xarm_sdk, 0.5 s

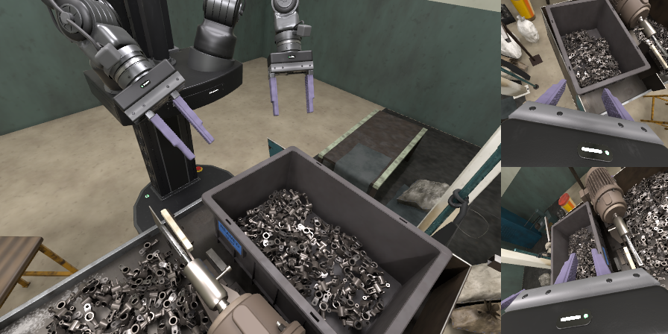R 493 -200 352, 71 25 -66, -4 -92 -39, 34. L 456 120 292, 50 -29 -81, -57 -82 -5, 82. Camera 822 -386 640, -53 51 -68, 67 74 3
right.set_servo_cartesian([492.7, -200.1, 351.8, -149.6, -39.9, -23.1])
right.set_gripper_position(262)
left.set_servo_cartesian([456.3, 120.4, 292.4, -176.3, -35.4, -36.6])
left.set_gripper_position(637)

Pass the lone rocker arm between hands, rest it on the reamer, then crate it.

right.set_servo_cartesian([495.2, -199.9, 330.3, -150.3, -42.2, -18.7])
right.set_gripper_position(249)
left.set_servo_cartesian([448.7, 123.3, 243.7, -176.9, -31.4, -28.2])
